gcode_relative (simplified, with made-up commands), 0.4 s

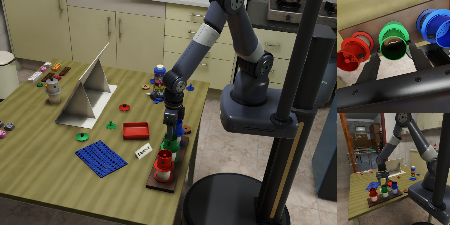R 372 268 937, 0 0 -100, -11 -99 0, 58. Base. Camera 309 1411 1813, 6 -82 -57, -99 -10 5

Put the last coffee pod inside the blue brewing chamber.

G91 G1 X26.9 Y-69.0 Z8.5 A0.1 B0.0 C3.3 S57.5
